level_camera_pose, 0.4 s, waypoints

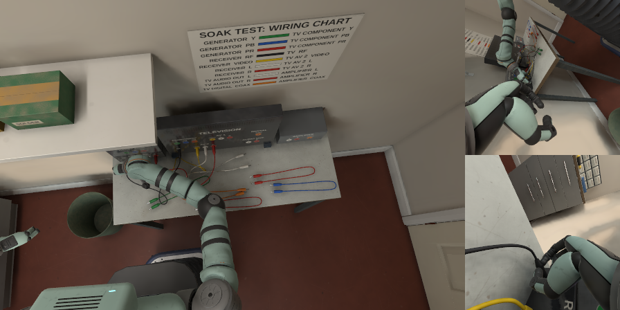R -420 1195 293, -5 93 37, -99 0 -14, 2, tips 16 28 91, 15 48 92, 5 37 54. L -696 1094 38, -16 91 37, -91 0 -41, 8, tips 15 -24 91, 15 -54 92, 6 -36 62. Base. Camera 1218, 0 96 28, 100 0 0
R395799323495593537401500486002t500500500i500500500m500500500 L326773259484591537409500459008t500500500i500500500m500500500 B500500500

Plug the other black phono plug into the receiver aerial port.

R395798323495593537401500486001t501504498i501496498 L326773259483591537409500459009i500501500 B500501500
